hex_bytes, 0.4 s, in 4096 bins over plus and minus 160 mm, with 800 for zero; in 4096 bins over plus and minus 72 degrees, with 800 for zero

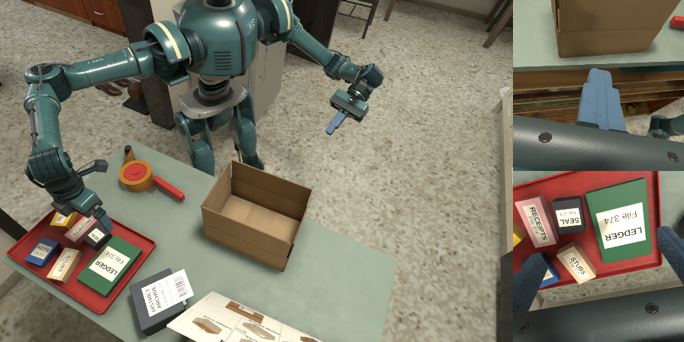R -385 704 385, 2 100 0, 89 -2 -46, 110. L 265 646 678, -58 54 -62, -73 0 68, 0. Base. Camera 893, 4 79 62, 100 -6 0

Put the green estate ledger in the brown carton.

5E6981ADD7FD7FA7E8000800800800800800800FFB800800800
